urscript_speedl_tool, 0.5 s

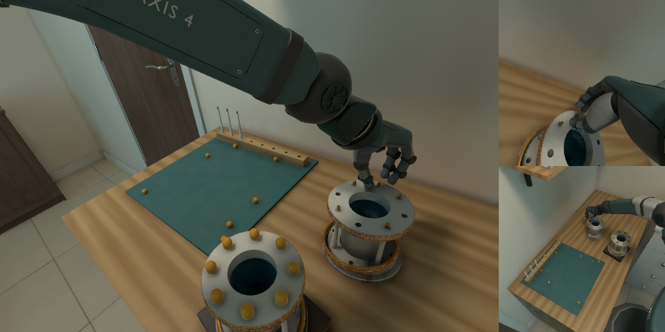R 186 290 344, 11 99 6, 94 -12 31, 21, tips 15 29 124, 21 65 126, 4 65 125. Base. Camera 425, -7 57 82, 99 13 0

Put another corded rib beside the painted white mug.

speedl(in_tool([0.000, 0.001, -0.005, 0.00, 0.00, 0.00]), a=5)
rq_move(198)
set_thumb([0.000, 0.000, 0.000])
set_index([0.000, 0.000, 0.000])
set_middle([0.000, 0.000, 0.000])
set_base([0.000, 0.000, 0.000])
